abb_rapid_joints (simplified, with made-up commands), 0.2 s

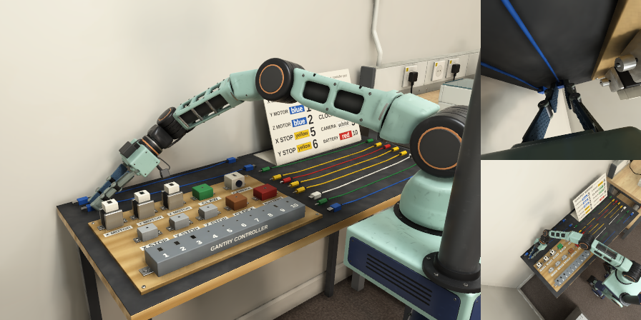R joints -12 76 16 45 45 51 80, 686 429 23, 5 79 -61, -100 6 0, 16. Torso joints 307. Base. Camera -309 676 514, 76 -53 -37, -58 -82 -1
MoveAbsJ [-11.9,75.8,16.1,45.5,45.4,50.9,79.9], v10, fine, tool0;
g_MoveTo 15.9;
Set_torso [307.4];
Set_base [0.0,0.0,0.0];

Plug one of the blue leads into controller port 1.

MoveAbsJ [-11.4,72.0,15.7,47.6,44.9,52.1,81.1], v200, fine, tool0;
g_MoveTo 0.0;
Set_base [0.0,-0.2,0.0];
